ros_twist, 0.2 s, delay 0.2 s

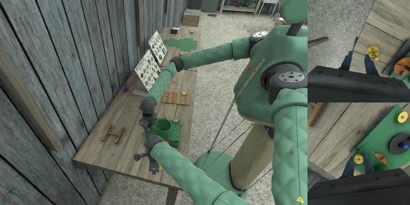R 670 239 122, 0 0 -100, -49 -87 0, 26. L 571 479 121, 0 -1 -100, 19 -98 1, 36. Base. Camera 484 890 944, 17 -73 -66, -97 -24 2

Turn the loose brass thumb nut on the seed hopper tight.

right_twist: {linear: {x: 0.000, y: 0.000, z: 0.000}, angular: {x: 0.00, y: 0.00, z: 0.00}}
right_gripper: {position: 0.039}
left_twist: {linear: {x: 0.000, y: 0.000, z: 0.000}, angular: {x: 0.00, y: 0.00, z: 0.00}}
left_gripper: {position: 0.036}
cmd_vel: {linear: {x: 0.000, y: 0.000}, angular: {z: 0.00}}
